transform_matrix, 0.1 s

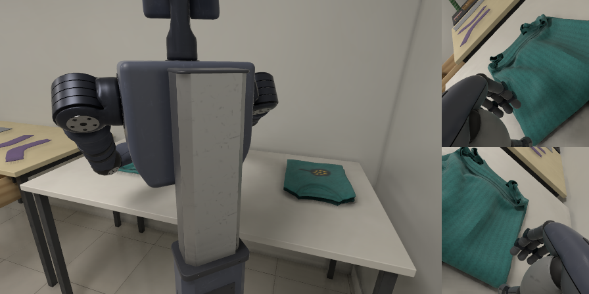R 704 -170 77, 7 8 -99, 67 74 10, 43, tips 15 18 125, 20 76 125, 4 76 125, -13 77 122, -27 79 110. L 543 -18 78, 9 6 -99, -82 -56 -10, 42, tips 15 -18 124, 21 -75 125, 4 -76 125, -13 -77 122, -28 -78 109. Base. Camera -545 172 539, 85 -39 -34, -41 -91 1
right matrix: -0.742 0.668 0.065 0.704 0.671 0.738 0.076 -0.170 0.003 0.100 -0.995 0.077; gripper: 0.043; thumb: 0.015 0.018 0.125; index: 0.020 0.076 0.125; middle: 0.004 0.076 0.125; ring: -0.013 0.077 0.122; little: -0.027 0.079 0.110
left matrix: 0.561 -0.823 0.087 0.543 -0.828 -0.559 0.056 -0.018 0.003 -0.104 -0.995 0.078; gripper: 0.042; thumb: 0.015 -0.018 0.124; index: 0.021 -0.075 0.125; middle: 0.004 -0.076 0.125; ring: -0.013 -0.077 0.122; little: -0.028 -0.078 0.109
base: 0.000 0.000 0.000

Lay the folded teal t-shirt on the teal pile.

right matrix: -0.742 0.667 0.073 0.704 0.671 0.737 0.080 -0.170 -0.001 0.108 -0.994 0.072; index: 0.021 0.076 0.125
left matrix: 0.560 -0.824 0.087 0.544 -0.828 -0.557 0.056 -0.018 0.002 -0.104 -0.995 0.072; gripper: 0.043; little: -0.028 -0.079 0.109
